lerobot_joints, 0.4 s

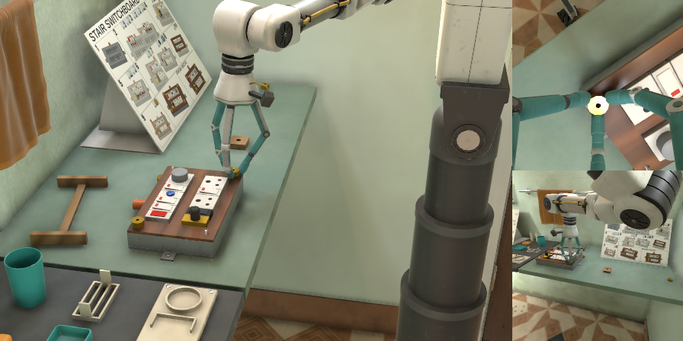R joints 30 52 -64 125 49 -85 38, 411 -188 55, 4 8 -100, 89 44 7, 17, tips 0 -14 198, 13 8 199, -13 8 199. Torso joints 519. Base. Camera 88 1057 779, 19 -85 -49, -98 -21 -1
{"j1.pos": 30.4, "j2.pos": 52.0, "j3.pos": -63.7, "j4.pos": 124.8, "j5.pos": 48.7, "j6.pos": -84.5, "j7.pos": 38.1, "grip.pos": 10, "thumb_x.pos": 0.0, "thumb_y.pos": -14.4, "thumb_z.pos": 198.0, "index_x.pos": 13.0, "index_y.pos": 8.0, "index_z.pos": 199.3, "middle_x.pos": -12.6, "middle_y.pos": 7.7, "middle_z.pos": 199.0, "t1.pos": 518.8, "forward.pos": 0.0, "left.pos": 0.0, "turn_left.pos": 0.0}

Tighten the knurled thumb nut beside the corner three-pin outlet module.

{"j1.pos": 21.9, "j2.pos": 47.7, "j3.pos": -52.8, "j4.pos": 124.3, "j5.pos": 45.8, "j6.pos": -89.9, "j7.pos": 91.5, "grip.pos": 1, "thumb_x.pos": 0.0, "thumb_y.pos": -1.4, "thumb_z.pos": 194.0, "index_x.pos": -7.5, "index_y.pos": -1.6, "index_z.pos": 191.1, "middle_x.pos": 5.9, "middle_y.pos": -4.7, "middle_z.pos": 191.0, "t1.pos": 519.2, "forward.pos": 0.0, "left.pos": 0.0, "turn_left.pos": 0.0}
